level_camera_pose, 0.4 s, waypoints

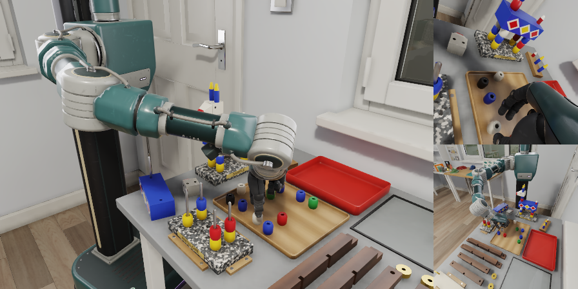R 83 405 581, 1 100 1, 10 -1 100, 27, tips 15 26 124, 24 68 125, 7 68 125, -10 41 65, -22 40 59. Camera 457, 0 41 91, 100 1 0
R521601395501600501510499600027t500500500i500500500m500500500r500500500l500500500

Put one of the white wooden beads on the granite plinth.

R521607395501600500509500600020t500504500i500496500m500495500r500500499
